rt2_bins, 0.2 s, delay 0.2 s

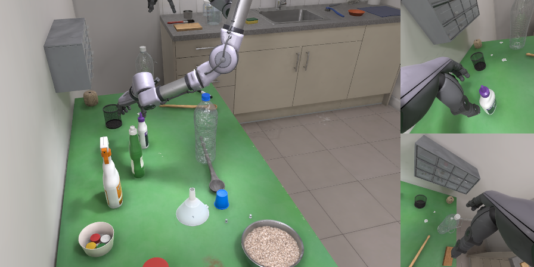R 480 -203 510, 0 0 -100, 100 0 0, 96, tips 15 -12 123, 26 105 124, 5 106 125, -16 106 122, -40 102 103. L 486 233 197, -3 -24 -97, -94 33 -6, 72, tips 15 -3 124, 24 -90 126, 5 -91 125, -15 -91 122, -37 -89 109. Base. Camera -27 1379 891, 17 -82 -55, -98 -20 0

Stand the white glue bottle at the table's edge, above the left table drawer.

0 128 128 128 128 128 128 0 128 128 128 128 128 128 128 128 128 128 128 128 128 128 128 127 128 125 123 133 136 64 128 128 128 128 128 128 128 128 128 128 128 128 128 128 128 128 128 128
